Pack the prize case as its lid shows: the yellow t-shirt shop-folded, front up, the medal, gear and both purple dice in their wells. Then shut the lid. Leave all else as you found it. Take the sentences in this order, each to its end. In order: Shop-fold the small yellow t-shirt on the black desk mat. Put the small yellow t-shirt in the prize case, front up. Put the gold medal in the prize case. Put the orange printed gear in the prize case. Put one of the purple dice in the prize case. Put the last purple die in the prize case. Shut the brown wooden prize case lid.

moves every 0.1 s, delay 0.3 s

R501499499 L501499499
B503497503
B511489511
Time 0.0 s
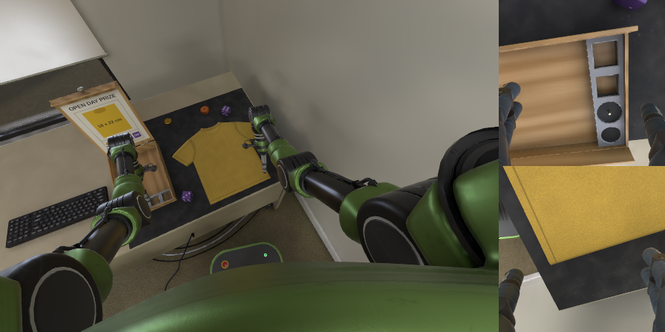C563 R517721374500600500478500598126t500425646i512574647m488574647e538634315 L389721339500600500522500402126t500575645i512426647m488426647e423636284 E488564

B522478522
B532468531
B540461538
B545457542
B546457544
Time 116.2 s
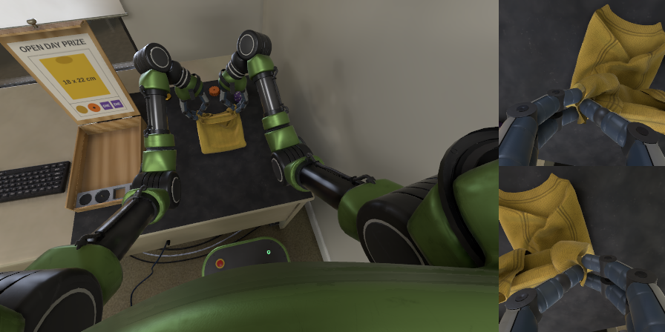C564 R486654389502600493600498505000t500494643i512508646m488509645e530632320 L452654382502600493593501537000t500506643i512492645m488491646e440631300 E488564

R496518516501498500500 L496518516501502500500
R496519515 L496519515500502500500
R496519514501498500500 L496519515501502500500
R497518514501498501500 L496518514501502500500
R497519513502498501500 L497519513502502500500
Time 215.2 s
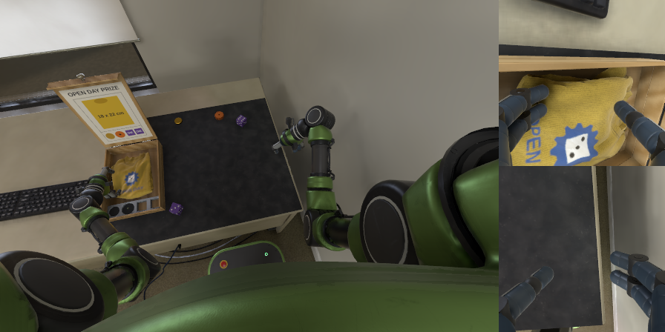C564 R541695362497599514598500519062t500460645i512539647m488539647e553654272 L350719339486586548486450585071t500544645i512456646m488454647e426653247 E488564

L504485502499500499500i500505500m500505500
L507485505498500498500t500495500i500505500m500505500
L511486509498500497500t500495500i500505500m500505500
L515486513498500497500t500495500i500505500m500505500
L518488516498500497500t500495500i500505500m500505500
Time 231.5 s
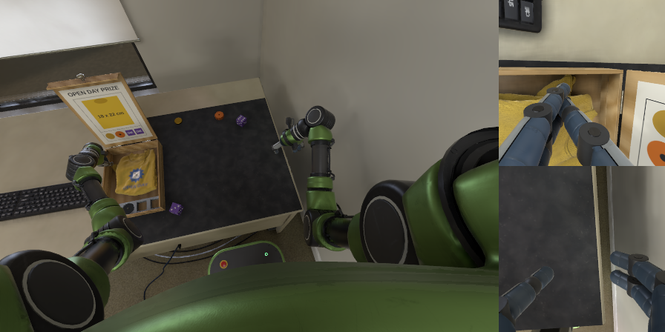C564 R541695362497599514598500519062t500460645i512539647m488539647e553654272 L343709363478592531488466593000t500479644i512477657m488478657e414645266 E488564

Li500504465m500504463
Lt500516505
Lt500518510i500500485m500500488
Lt500518512m500500491
Lt500520514i500501489
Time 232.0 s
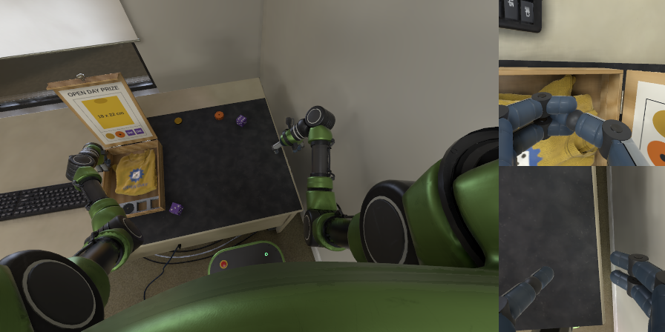C564 R541695362497599514598500519062t500460645i512539647m488539647e553654272 L343709363478592531488466593000t500476629i512486622m488486622e414645266 E488564

L500499499499499500500t500521515m500500493
L500499500497499501500t500522516
L500500501495499501500t500523516i500501491m500500494
L500500501493499502500t500523517
L500501501492498502500t500522517i500500491m500499494
L499501502491497502500
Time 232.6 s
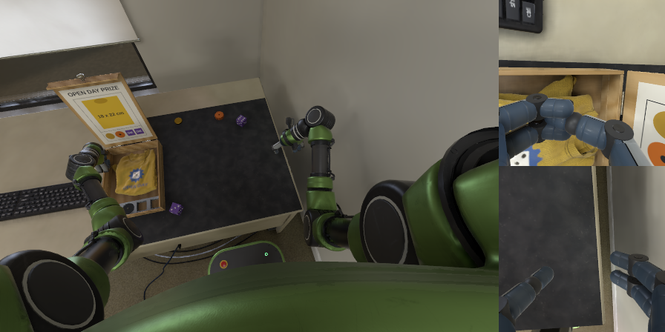C564 R541695362497599514598500519062t500460645i512539647m488539647e553654272 L343709363477593529488468594000t500475624i512485618m488485618e414644267 E488564

L499501502490497502500t500523518m500498494
L499501502489497502500i500499492
L499501502489497502500
L498501502489497502500t500524518i500499492
L499501502489497502500t500524519
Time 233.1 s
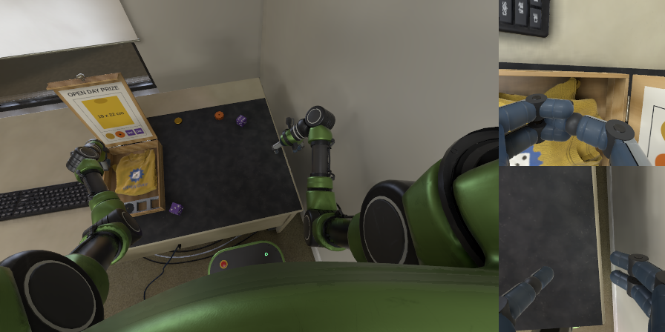C564 R541695362497599514598500519062t500460645i512539647m488539647e553654272 L342710363474595517486479597000t500475623i512484618m488485618e413642271 E488564

L499501502489497502500
L499501502489498502500i500499492m500498495
L499500502491498502500
L499500502492498502500
hold
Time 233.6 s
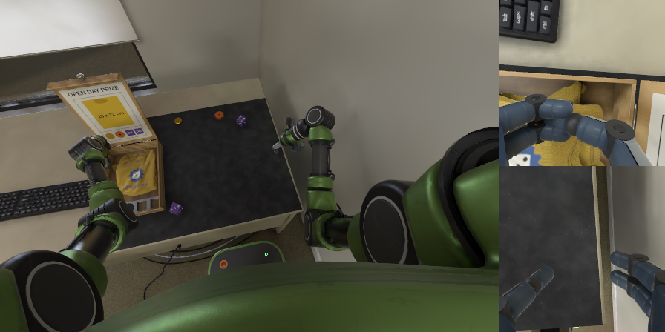C564 R541695361497599514598500519062t500460645i512539647m488539647e553654272 L342711364471596502482493598000t500475623i512484617m488484617e411638278 E488564

L500499500496499501500
hold
hold
L501499499
hold
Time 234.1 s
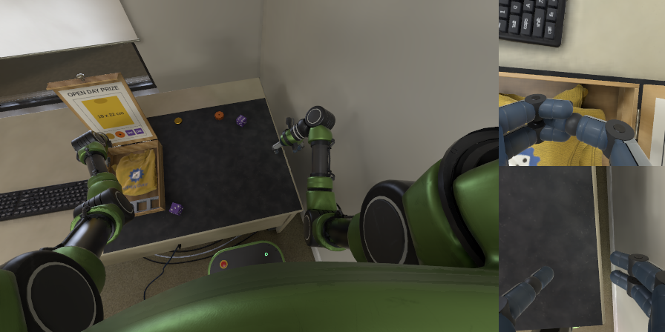C564 R541695361497599514598500519062t500460645i512539647m488539647e553654272 L341712364469595494481500598000t500475623i512484617m488484617e409634282 E488564

hold
L502499496
L503498492
L505498487t500524520
L506498485501500500500
L506498485i500499492m500498494
L506498486i500499492
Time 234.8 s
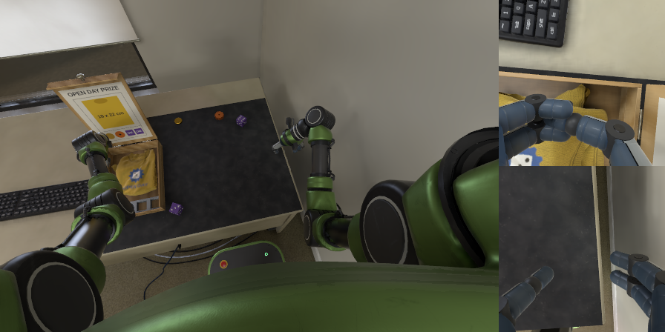C564 R541695361497599514598500519062t500460645i512539647m488539647e553654272 L342712363469595494481500598000t500475623i512484617m488484617e410636280 E488564

L504498490
Lt500524520i500498492m500498495
hold
Li500500492
Li500499492m500498495
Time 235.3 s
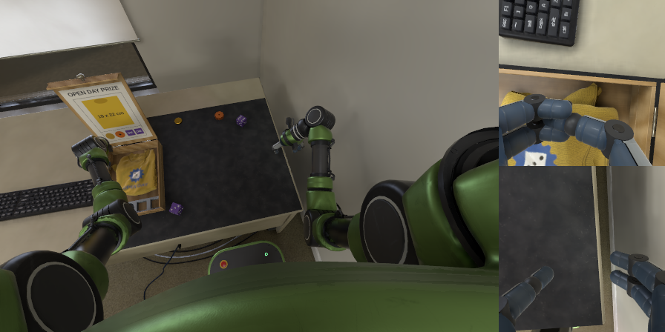C564 R541695361497599514598500519062t500460645i512539647m488539647e553654272 L343711359469595495481499598000t500474623i512483617m488484617e413640276 E488564

Lt500530523m500499495
Lt500528521i500499495m500498495
Lt500537525i500495505m500495503
Lt500563531i500478523m500479522
Lt500586529i500453530m500453530
Lt500599518i500438523m500439524
Lm500437515
Lt500546491i500475498m500469498
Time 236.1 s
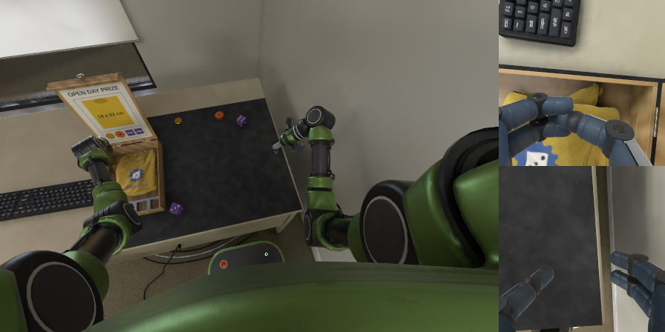C564 R541695361497599514598500519062t500460645i512539647m488539647e553654272 L343711358469595494481500598000t500482636i512480635m488488632e413640275 E488564

Lt500517494i500494498m500489497
Lt500506498i500500499m500496499
Li500501500m500498499
R501502499 L501498499i500501500
R501506499e500506501 Li500501500m500501500e500506500
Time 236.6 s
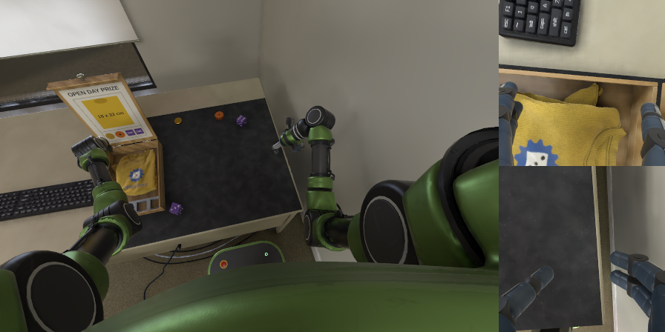C564 R541695361497599514598500519062t500460645i512539647m488539647e553654272 L343711358469595494481500598126t500578645i512423646m488423647e413640275 E488564

R501512499e500512501 Lt500499500e500513499
R500517499e500519502 Li500501500m500501500e501520499
R500521499e500523502 L500498499t500499500e501524499
R500523499e500525502 Lt500499500e501526499
R501524499e500525502 Le500526499
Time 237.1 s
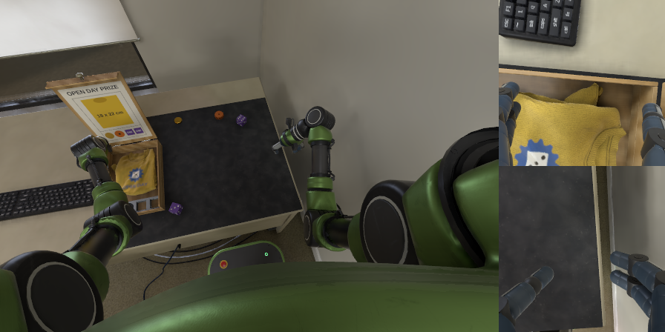C564 R541696361497599514598500519062t500460645i512539647m488539647e553654272 L344710358469595494481499598126t500577646i512425647m488424647e414640275 E488564

R501523499e500524502 Lt500499500i500501500e500525500
R501521499e500522502 L501499499e500522501
R500517499e500518502 L501500499e499517501
R500511500e500512502 Le499511501
hold
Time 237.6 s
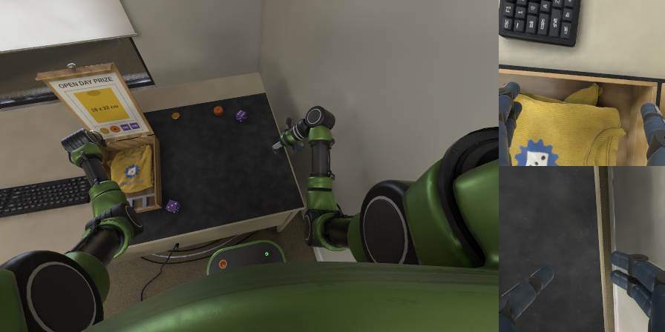C564 R539694364497599514598500521062t500460645i512539647m488539647e552651275 L341699358469595494479499598126t500575646i512426647m488426647e413639275 E488564

hold
hold
hold
R501500499 L501499497499500499500
L501498494498499498500
L502497489496499497500
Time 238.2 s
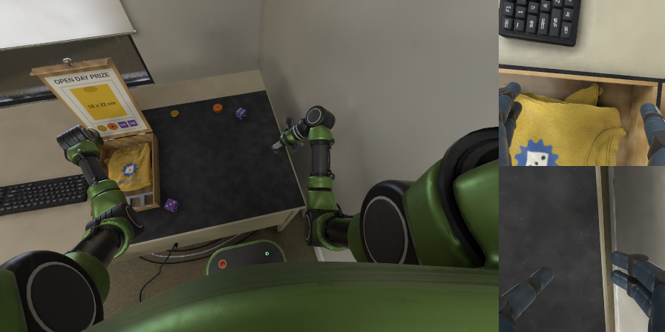C564 R539695365497599514598500522062t500460645i512539647m488539647e553654275 L342697356470595494478500598126t500575646i512426647m488426647e415642273 E488564

L502497485495498497500
L502497481493498496500
L502497480492498495500
L502497480491498494500
L502498482490497494500
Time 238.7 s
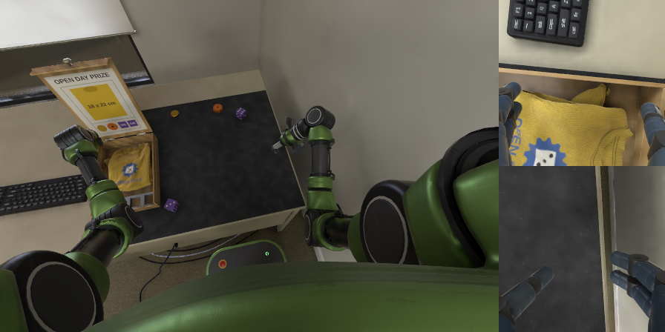C564 R540695365497599514598500522062t500460645i512539647m488539647e553654275 L342696352473596489477505597126t500575646i512426647m488426647e414642273 E488564

L502498485490497494500
L501499488491497494500
L500500491493498495500
L500503493495498496500
L499508495496499497500
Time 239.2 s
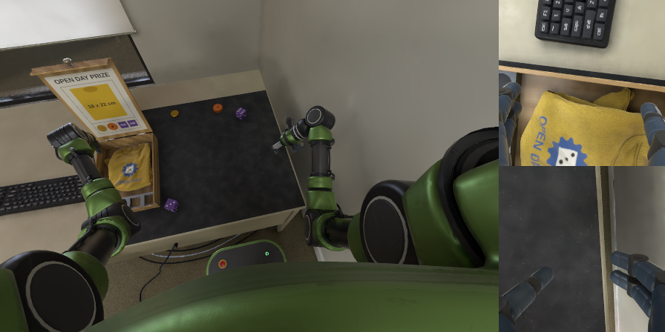C564 R540695365497599514598500522062t500460645i512539647m488539647e553654276 L343696346481595476475519595126t500575646i512426647m488426647e412640275 E488564

L499514496
L499517497
L499518497499500499500
L499515498
L499512499
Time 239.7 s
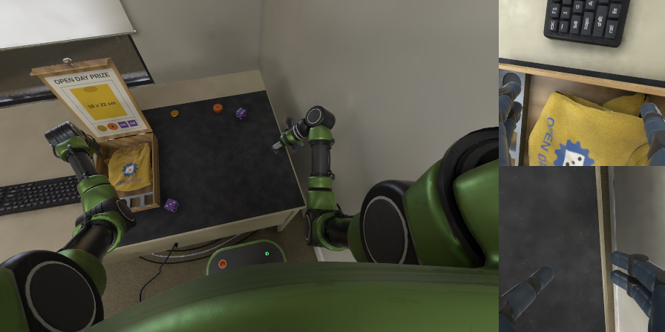C564 R540695365497599514598500522062t500460645i512539647m488539647e554654275 L343699344485594471474525593126t500575646i512426647m488426647e410638277 E488564

L500508499
hold
hold
hold
hold
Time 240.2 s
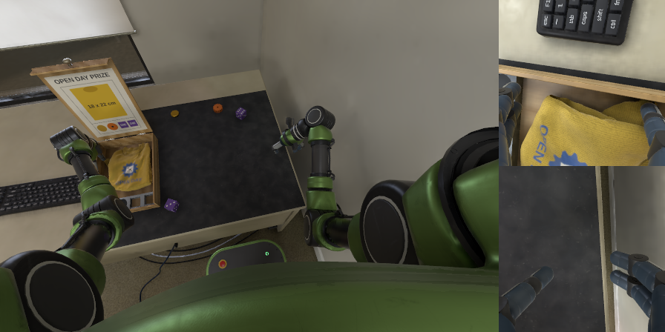C564 R540695365497599514598500522062t500460645i512539647m488539647e554654275 L342704344486594470474526593126t500575646i512426647m488426647e409637277 E488564

hold
L500500500
L500502500
L500504500
L500505499
L501506499
L500505499
L500505499
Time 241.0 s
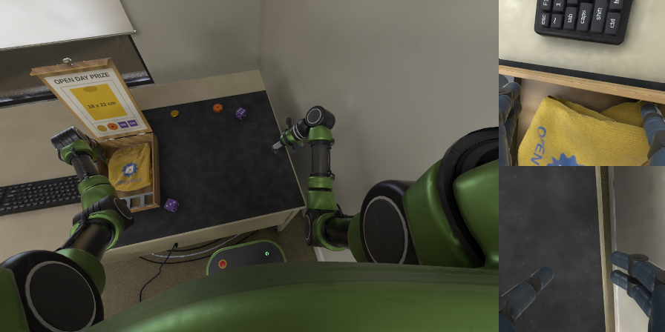C564 R540695365497599514598500522062t500460645i512539647m488539647e554654275 L342705344486594470474526593126t500575646i512426647m488426647e409637277 E488564

L500505499
L500505499
L500505499501499500500
L500505500
L500505499
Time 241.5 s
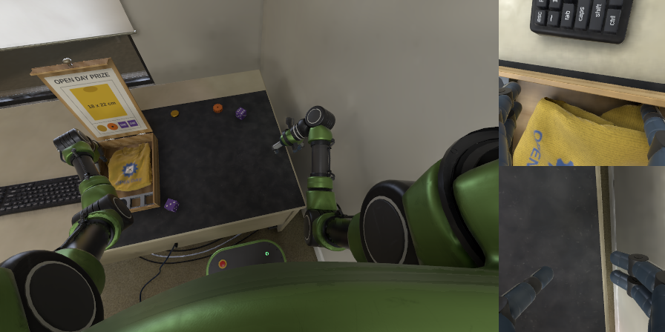C564 R540695365497599514598500522062t500460645i512539647m488539647e554654275 L342708344486594470474526593126t500575646i512426647m488426647e409637278 E488564

L501504499500500500500
hold
hold
hold
hold
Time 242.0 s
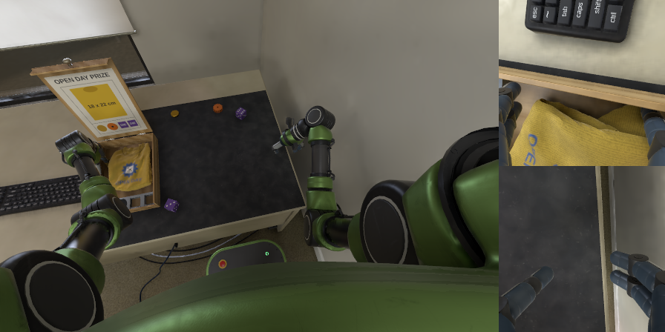C564 R540695365497599514598500522062t500460645i512539647m488539647e554654275 L342710344486595471473525593126t500575646i512426647m488426647e408637278 E488564

L501499500
L501499501500500499500
L501499502
L501499503500500498500
L501499504500500498500
L502498505500500498500
L502498506500500498500
L503498506500501497500
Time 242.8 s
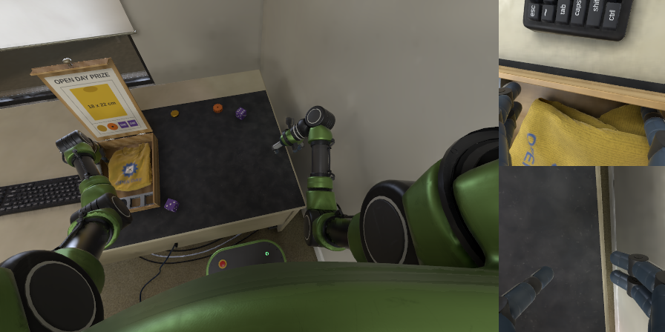C564 R540695365497599514598500522062t500460645i512539647m488539647e553654276 L342710345487595471474525593126t500575646i512426647m488426647e408636279 E488564

L503499506501501497500
L503499506501500496500
L504499505501500496500
L504499505501500496500
L505498505501500496500
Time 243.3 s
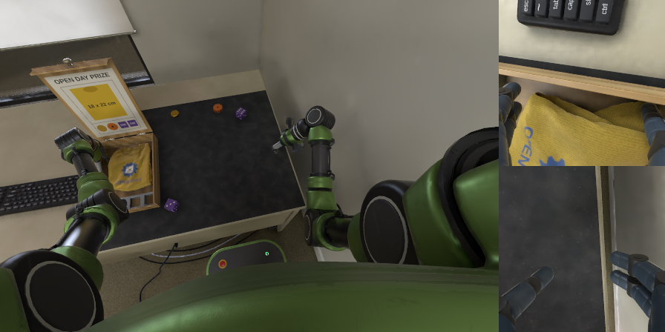C564 R540695365497599514598500522062t500460645i512539647m488539647e554654275 L343710347490595471475526593126t500575646i512426647m488426647e406634281 E488564

L505498505501500496500t500499499
L505499504501500496500
L505499503501500496500
L504499502t500501500
L503499502500500498500
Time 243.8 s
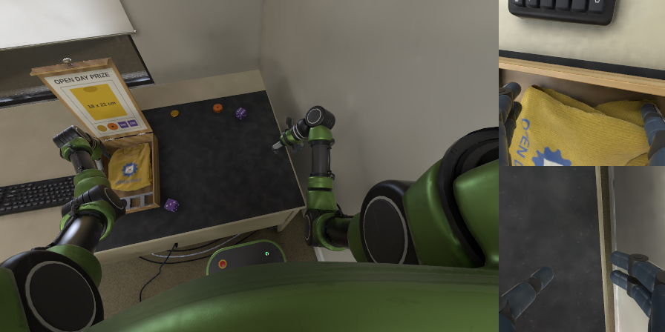C564 R540695365497599514598500522062t500460645i512539647m488539647e554654275 L344710349495596473476526594126t500574645i512426647m488426647e404631283 E488564

hold
L502498501500500499500
hold
L501499499
hold
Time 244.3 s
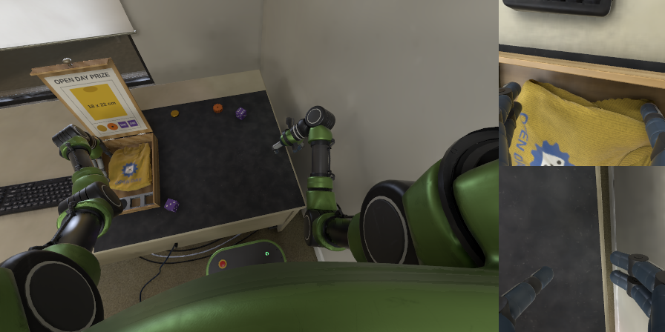C564 R540695365497599514598500522062t500460645i512539647m488539647e554654275 L345710351499596473477526594126t500575645i512426647m488426647e403630284 E488564

hold
L500498498
L500496498
L499493498501500500500
L499491498
L498488498
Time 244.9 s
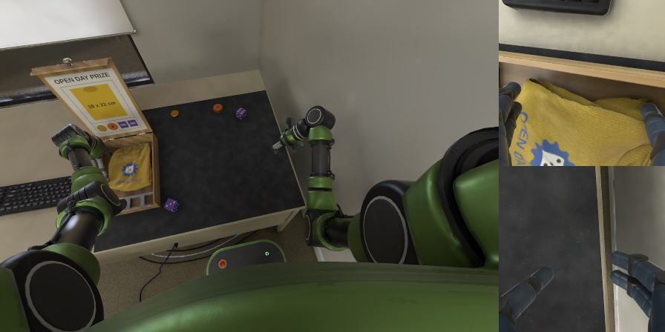C564 R540695365497599514598500522062t500460645i512539647m488539647e554654275 L345709351499596473477526594126t500575645i512426647m488426647e403630284 E488564

L498487498501500501500
L498484498502500501500
L499483497
L500481497502500500500
L501480497502501500500
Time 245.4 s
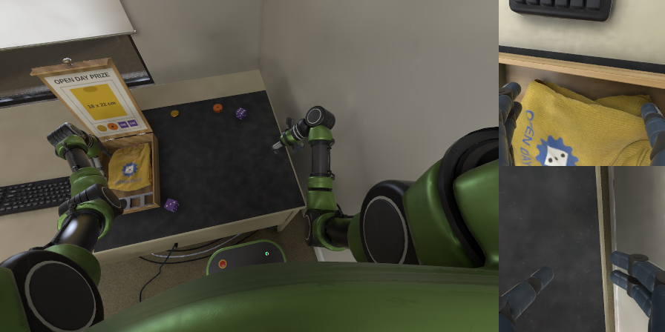C564 R540695365497599514598500522062t500460645i512539647m488539647e554654275 L345706350499597474477525594126t500575645i512426647m488426647e404631283 E488564

L501479498503503500500
L503479498504505501500
L505479497505506501500
L507478497506507501500
L510478497506508500500
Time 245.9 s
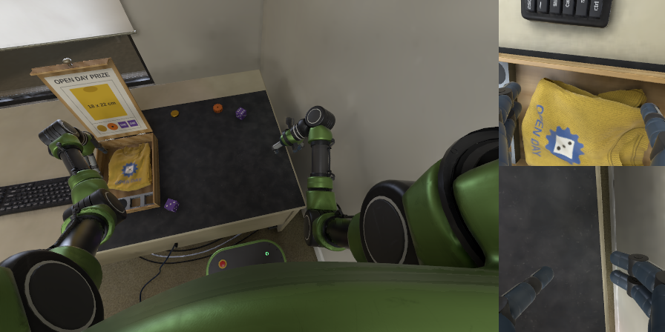C564 R540695365497599514598500522062t500460645i512539647m488539647e554654275 L344698350498597478479521596126t500575645i512426647m488426647e406634279 E488564

L513477497506508500500
L516477497506508500500
L518477498506508500500
L520477498506508500500
L522476498506508500500
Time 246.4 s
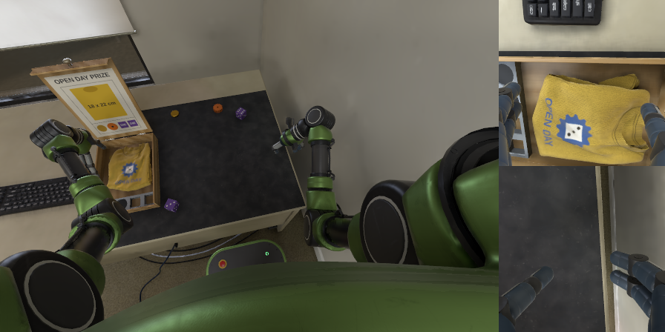C564 R540695365497599514598500522062t500460645i512539647m488539647e554654275 L348690349495599486489513598126t500575645i512426647m488426647e409639274 E488564

L523478497505507500500
L522479498505507500500
L520482498504506500500
L517484498504505500500
L514487498503504500500
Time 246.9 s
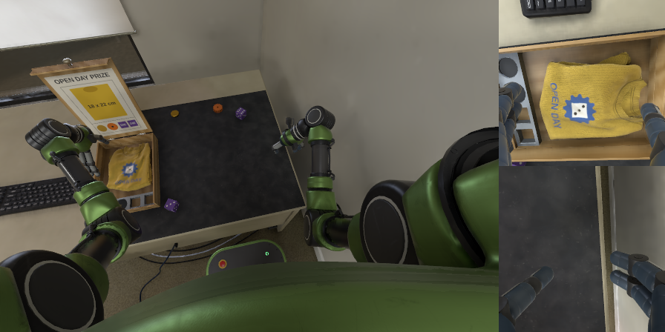C564 R540695365497599514598500522062t500460645i512539647m488539647e554654275 L355683349494600493498507600126t500575645i512426647m488426647e413642271 E488564

L511489499
L508493499
L505496499501501500500
hold
hold
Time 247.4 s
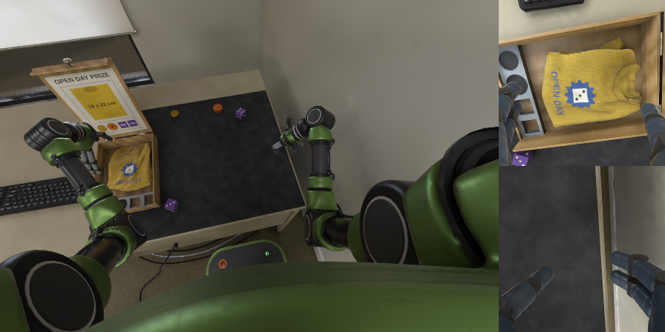C564 R540695365497599514598500522062t500460645i512539647m488539647e553654276 L361677349493600498504502600126t500575645i512426647m488426647e417645268 E488564

hold
R500499499501500500500 L504499500t500499500m500501500
R501498498502500500500 L507499501t500497500i500503500m500503500
R501497498503500501500 L513499502t500495502i500503501m500503501
R502497498504500501500 L517499503500501499500t500497500i500503500m500502500
R502496497505500501500 L521499504t500496501i500502501m500502501
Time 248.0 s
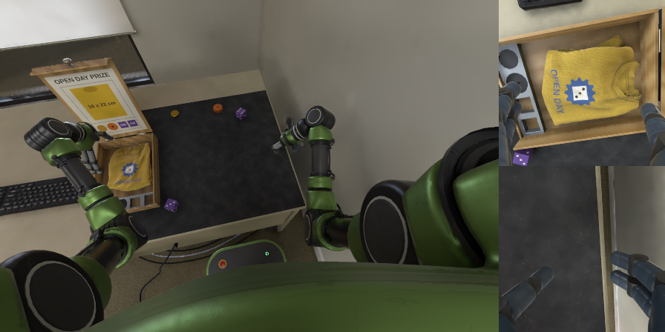C564 R540695365497599514598500522062t500460645i512539647m488539647e553654276 L361677349493600499505501600126t500575645i512426647m488426647e417645268 E488564

R502495497506500501500 L525499506t500491502i500507502m500507502
R501494496508500502500 L529500508500501499500t500497499i500504499m500503499
R502494497509500502500 L533500510500501498500t500498499i500502499m500506499
R502493496510500502500 L536500512t500500498i500501498m500501498
R503493496510500502500 L537500514501501498500t500497499i500503499m500503499
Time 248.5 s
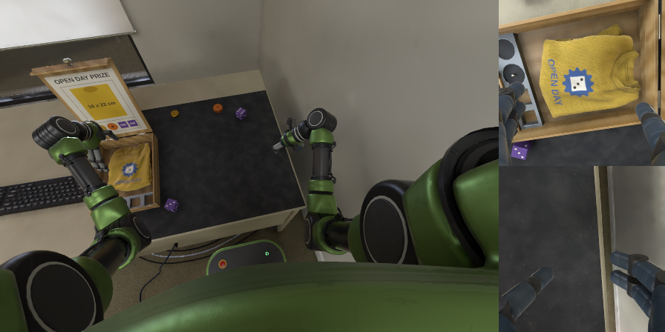C564 R540694364496598520598500522062t500460645i512539647m488539647e553655271 L368677351494600499505501600117t500566647i512432648m488432648e420646267 E488564

R503492496510500502500 L537500515501502498500t500496500i500504500m500504500
R503493496510500503500 L536500516t500495500i500505500m500505500
R502492496511500503500 L535500516500502498500t500495500i500505500m500505500
R502493496511500503500 L534500517500502497500t500495500i500509500m500508500
R502492496511500502500 L532501518t500495500i500505500m500505500
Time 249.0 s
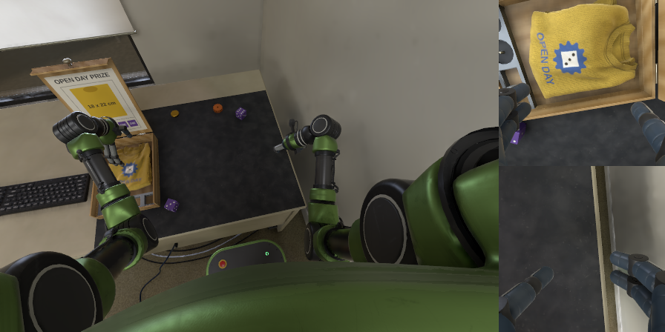C564 R540692363493595531598500522062t500460645i512539647m488539647e553655266 L380677355496600499507501600109t500563645i512437647m488437647e424647268 E488564

R502493496511500502500 L530501519t500495500i500505500m500505500
R502492496511500502500 L528501520501501498500t500495500i500505500m500505500
R502492495511500502500 L527501521501501499500t500495500i500509500m500509500
R503492496511500502500 L526501522t500495500i500505500m500505500
R503492495511500502500 L526503523500501500500t500491500i500505500m500505500
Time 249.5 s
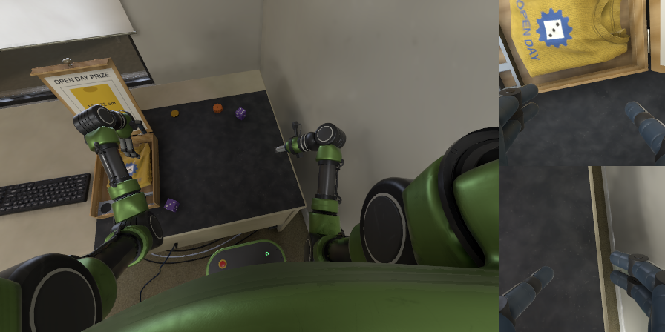C564 R541689363490589544598500522062t500460645i512539647m488539647e552656258 L393678362499600499509501600094t500556645i512445647m488445647e427647270 E488564

R503492496511500503500 L525503523500501500500t500495500i500505500m500505500
R502493496511500503500 L524504525500501500500t500495500i500505500
R503493496511500503500 L523504526t500495500i500505500m500505500
R502493496511500502500 L521506527500502500500t500495500i500505500m500505500
R502493496511500502500 L519505527t500495500i500505500m500505500
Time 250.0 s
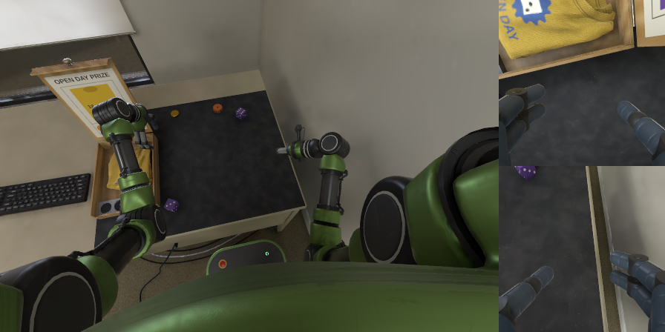C564 R542686362487581557598500522062t500460645i512539647m488539647e550655249 L404679372500600500510500599075t500547645i512454647m488454647e430645276 E488564

R502493496510500502500 L517506526t500495500i500504500m500504500
R502493497509500502500 L516505525t500489498i500509499m500509499
R502494497508500502500 L513505523t500497500i500502500m500502500
R502495497507500501500 L511504520501501500500t500502500i500499500m500499500
R501496497506500501500 L509503517t500505501
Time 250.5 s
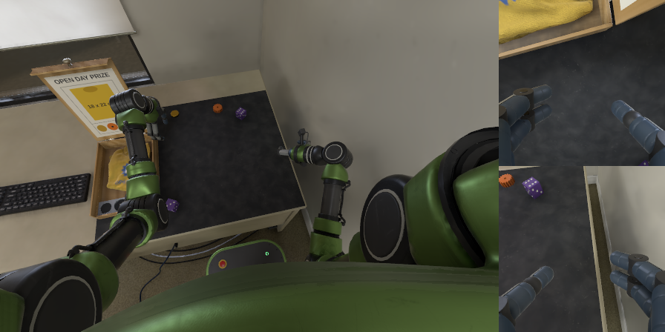C564 R543683361485573567598500522062t500460645i512539647m488539647e549655244 L411681381500600499512501599064t500541645i512460647m488460647e431641282 E488564

R501497497505500501500 L507503513m500498500
R500497498504500501500 L505502510
hold
R500499499 L502500503
hold
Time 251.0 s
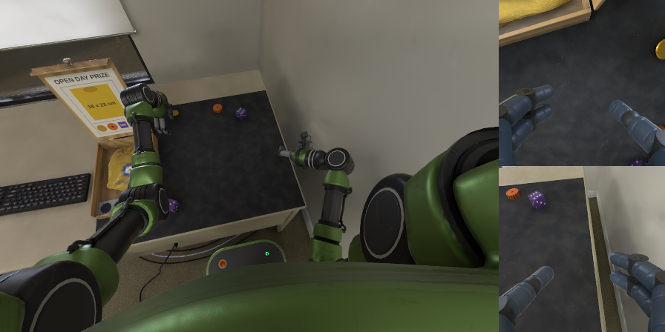C564 R544683357484566573598500522062t500460645i512539647m488539647e548656236 L416685386500600499513501599061t500539645i512461646m488461646e433640285 E488564

hold
hold
L499499499
R499499499 L498499498 B500500499
R497499500 L496499497500499500500 B500500497
R495499501500499500500 L493499496 B500500495
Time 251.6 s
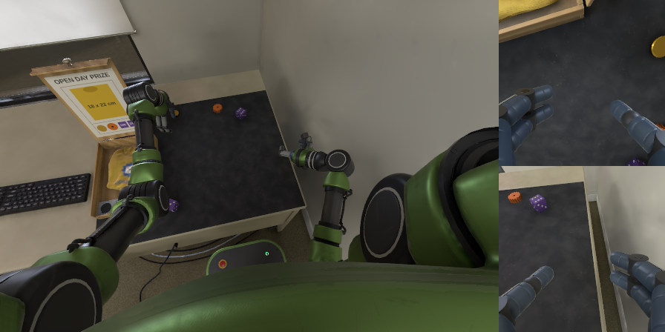C564 R544683357483564575598500522062t500460645i512539647m488539647e548656236 L417685388500600500513500599061t500540645i512461646m488461646e433639286 E488564

R492499502 L491499494500498500500 B500500493
R490500503500498500500 L487499492500498500500 B500500491
R487500503500497500500 L485500490500497500500 B500500489
R485499504501496500500 L481499489500497500500 B499500487
R482499504501496500500 L479499487500496500500 B499500485
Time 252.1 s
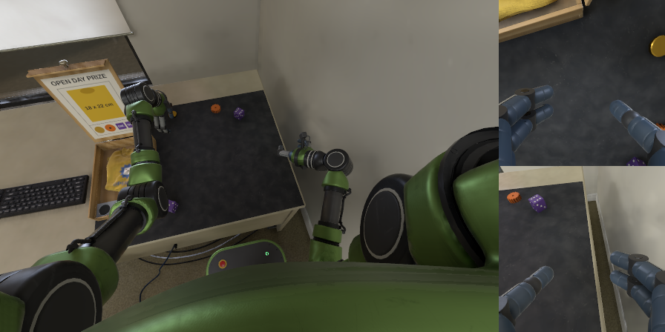C564 R543683357483565574598500522062t500460645i512539647m488539647e549656236 L415685387500600500512500599061t500540645i512461646m488461646e433639286 E488564

R481499505501496500500 L476499486500496500500 B499500484
R478499505500495500500 L474499484500495500500 B500500482
R476499506500495500500 L471500483500495500500 B500500481
R474499506500494500500 L470500481500495500500 B500500479
R473500505500494500500 L469499479500494500500 B499500478
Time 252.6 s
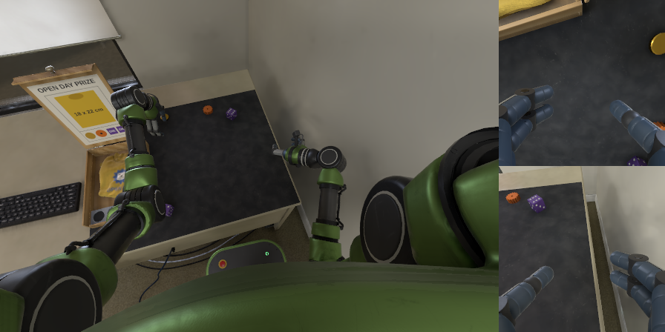C563 R532678365480564574596500526062t500460645i512539647m488539647e545652244 L403681390500600500508500600061t500540645i512461646m488461646e425636290 E488564

R472499505500494500500 L468498477500494500500 B499500477
R470499504500494501500 L467499475500493500500 B499500476
R468499504500493501500 L466499474500493500500 B499499475
R467500504500493501500 L465500474500493500500 B499499475
R467500504500493500500 L465499473500493500500 B500500475
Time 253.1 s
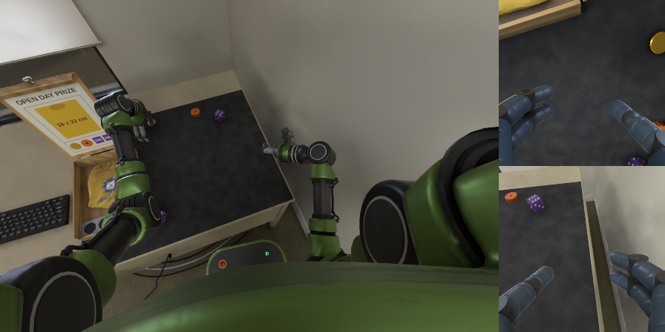C563 R529679366475564572595500533062t500460645i512539647m488539647e553653246 L399682383500600500502500600061t500540645i512461646m488461646e428639285 E488564

R467499503500493500500 L465499471500493500500 B500500474
R466499503500493500500 L465499471500493500500 B499500474
R466499502500493500500 L466499470500493501500 B499500474
R468499501500493500500 L467499469500494501500 B499500475
R468499500500493500500 L468499469500494501500 B499500475
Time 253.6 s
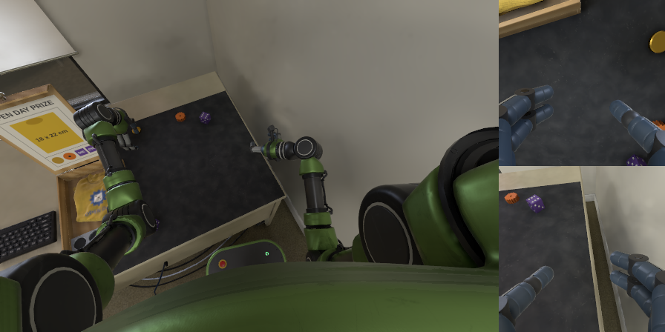C564 R510678369469564570591500541062t500460645i512539647m488539647e549652251 L379680373501600500492500600061t500540645i512461646m488461646e419640280 E488564

R469500500500493500500 L470499470500494500500 B499500476
R470500499500493500500 L471499471500493500500 B500500477
R470499499500494501500 L473500471499494500500 B500500478
R472499499500494501500 L475500472499494500500 B499500479
R474499499500494501500 L477499474500495500500 B499500480
